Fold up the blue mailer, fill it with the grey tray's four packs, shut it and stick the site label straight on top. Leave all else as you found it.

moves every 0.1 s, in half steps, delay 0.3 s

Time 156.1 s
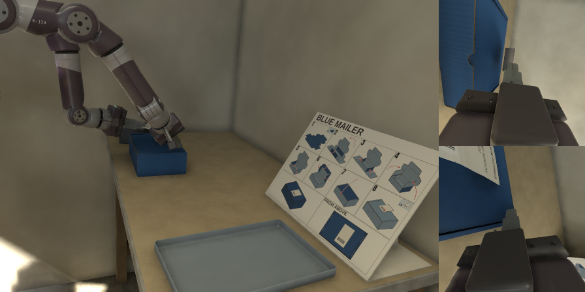C517 R468586522529565570574438527000e410498458 L435577536574524563524403508000e375496500

R498510495 L505528503
R498508499 L498524499
R497506501 L490524497
R498506499 L488524496
R496508498 L487526495
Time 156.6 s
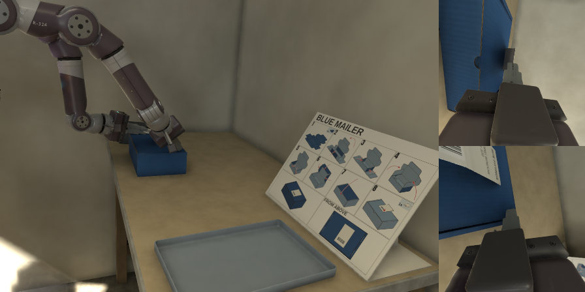C517 R468589521529565570574439527000e411500458 L436583537574524563524403508000e376502500

R496510498 L490522497500500500510
R496512498 L494514499500500500509
L496504498
L487500495
L475496491
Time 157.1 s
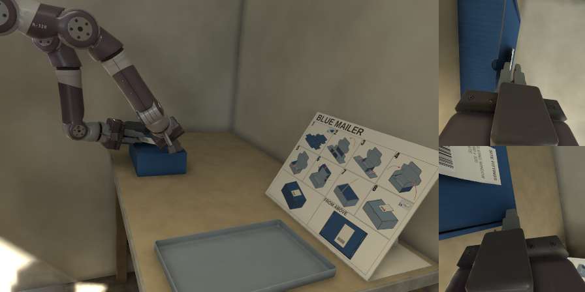C517 R468589521530565570574438526000e411501458 L434589536574524563524403508009e377507500

L472492490
L473488490499500502500
L484478496497498510500
L504468502492500519500
L535476511487512525500
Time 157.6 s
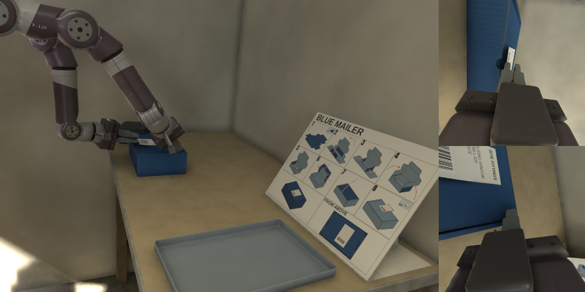C517 R468589521529564571574438526000e411501458 L428588534574525562525404509009e375505498

L563490522482526526500
L580496529475536525500
L586494530474542524500
L586500530475544521500
L582508529478540516500
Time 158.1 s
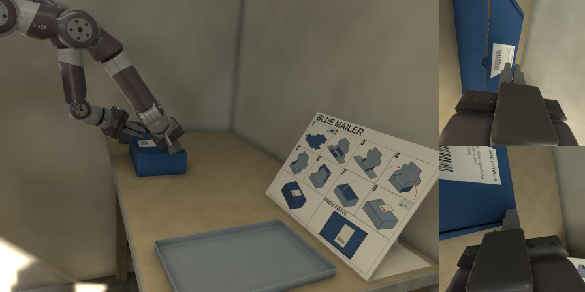C517 R468590521529565570574438526000e411501458 L442583538576550542548414515009e375490509

L559522525487526511500
L538532518495512506500
L521524507
L508510502498502499500
hold
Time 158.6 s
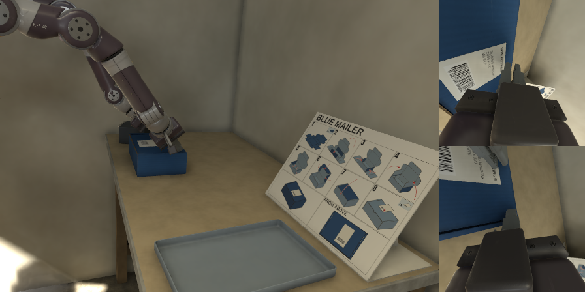C517 R468590521529565570574438526000e411501458 L458589545577562517561422513009e377494525

L500500500
hold
hold
hold
hold
hold
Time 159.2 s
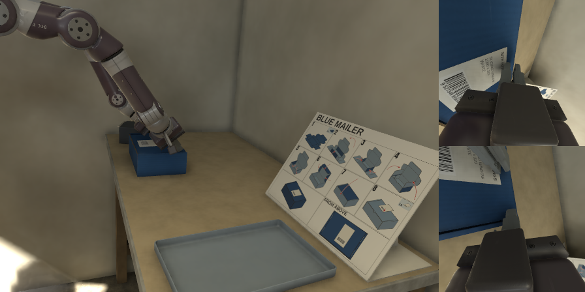C517 R468590521529565570574438526000e411501458 L459590545577562516560421513009e377496525

L501500498
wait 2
L500498500
hold
L497500501
L492504503
L483506502
L472508497
L459510488
L448510482
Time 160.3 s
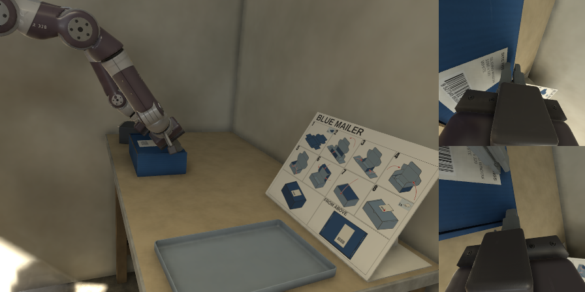C517 R468590521529565570574438526000e411501458 L458590545577561516560421513008e377496526

L440508480
L437508478
L437508478
L441508478
L448508482
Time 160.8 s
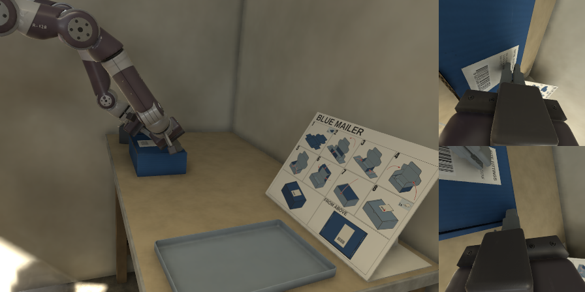C517 R468590521529564571574438526000e411501458 L446591541578560516559420512008e374492524

L458508485
L472508490
L483506493
hold
hold
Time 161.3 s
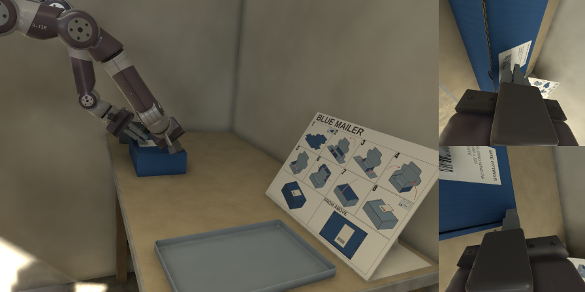C517 R468590521529565571574438526000e411501458 L435591538578560516559420512007e372489523

L493506496
R496500498 L493498496
R496486498 L493484496
R492468485497506501512 L489464517501500503513
R487454461494518499500 L485444551501502503500
R478450443490526497524 L477436578499504502525
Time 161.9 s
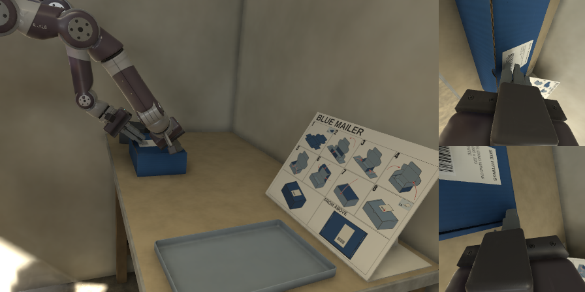C517 R468589521529565570574438527000e411500458 L434590537577562516560421513009e371487523

R476448438488530496500 L474434588499504502500
R477450436489530494513 L471440593504504502511
R478450434491530495500 L468446594509504505500
R478450434491532495513 L465452597513504505509
R476450433491532495500 L461456599517502507500
